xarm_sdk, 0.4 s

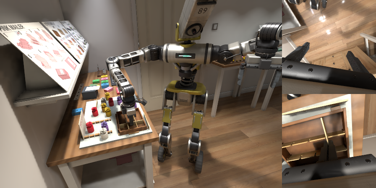R 452 -239 44, 1 0 -100, 81 59 1, 2. L 330 331 303, 0 0 -100, 0 100 0, 110. Base. Camera 1065 116 597, -81 -37 -46, -38 92 -7
right.set_servo_cartesian([452.4, -238.9, 44.3, 179.7, 0.2, 126.3])
right.set_gripper_position(16)
left.set_servo_cartesian([329.7, 331.5, 303.3, 180.0, 0.0, -179.9])
left.set_gripper_position(850)
base.move(0.0, 0.0, 0.0)

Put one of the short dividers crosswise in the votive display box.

right.set_servo_cartesian([452.6, -239.0, 39.7, 179.6, 0.2, 126.4])
right.set_gripper_position(0)
left.set_servo_cartesian([329.6, 331.4, 303.3, 180.0, 0.0, -179.9])
